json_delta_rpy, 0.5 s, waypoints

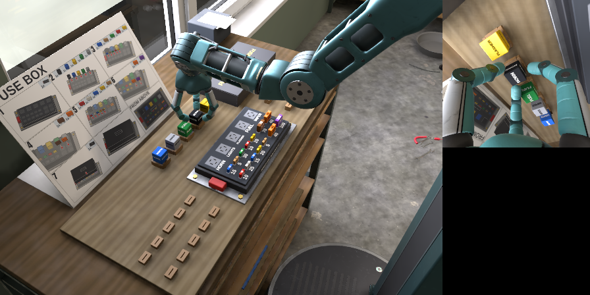R 547 -111 56, 0 0 -100, -35 94 0, 42, tips 0 -29 152, 25 15 152, -25 15 153. Base. Camera 192 638 756, 25 -66 -71, -94 -35 -1

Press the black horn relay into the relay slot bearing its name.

{"arm": {"position": {"x": -0.2, "y": 0.0, "z": 0.1}, "grip": 0.17, "thumb": {"thumb_x": 0.0, "thumb_y": 9.6, "thumb_z": -1.5}, "index": {"index_x": -11.7, "index_y": -6.8, "index_z": -2.4}, "middle": {"middle_x": 9.6, "middle_y": -5.9, "middle_z": -2.0}}, "base": {"forward": 0.2, "left": 0.0, "turn_left": 0.0}}
